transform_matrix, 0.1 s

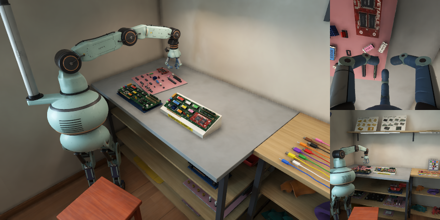R 344 -614 70, 0 0 -100, 7 -100 0, 28, tips 0 -22 132, 19 11 132, -19 11 132. Base. Camera -1304 -469 805, 83 -2 -55, -7 -100 -6
matrix: 0.997 0.075 -0.003 0.344 0.075 -0.997 0.000 -0.614 -0.003 -0.001 -1.000 0.070; gripper: 0.028; thumb: 0.000 -0.022 0.132; index: 0.019 0.011 0.132; middle: -0.019 0.011 0.132
base: 0.000 0.000 0.000

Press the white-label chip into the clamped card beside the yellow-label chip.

matrix: 0.996 0.084 -0.007 0.347 0.084 -0.996 0.008 -0.611 -0.007 -0.008 -1.000 0.059; index: 0.020 0.011 0.133
